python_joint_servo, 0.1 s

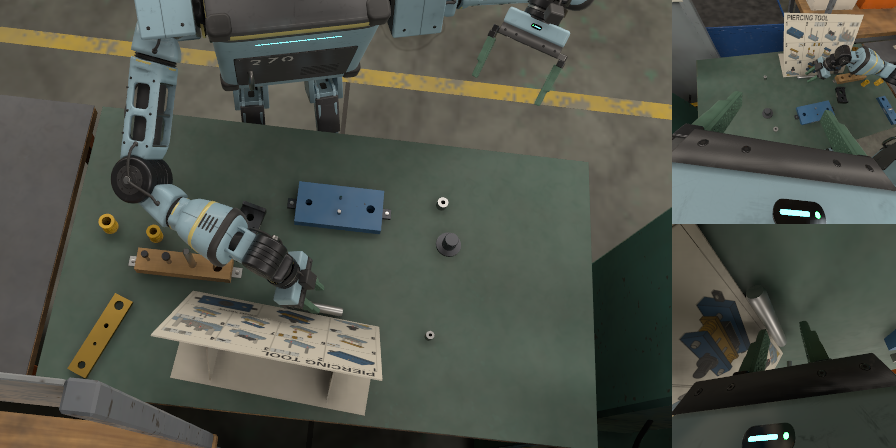R joints 76 22 -64 83 -117 65 159, 581 -26 890, 26 47 -84, -94 33 -11, 43. L joints 34 86 40 125 -64 84 6, 347 348 1309, 64 -46 -62, -62 -78 -6, 110. Torso joints 466. Base. Camera 931 -120 2349, -33 11 -94, 16 99 5
right.servo_j([1.329, 0.380, -1.125, 1.444, -2.034, 1.127, 2.779])
right.gripper.move(0.043)
left.servo_j([0.593, 1.505, 0.697, 2.187, -1.124, 1.467, 0.100])
left.gripper.move(0.110)
torso.move(0.466)
base.move(0.000, 0.000, 0.000)

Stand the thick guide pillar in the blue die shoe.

right.servo_j([1.323, 0.386, -1.127, 1.472, -2.044, 1.134, 2.802])
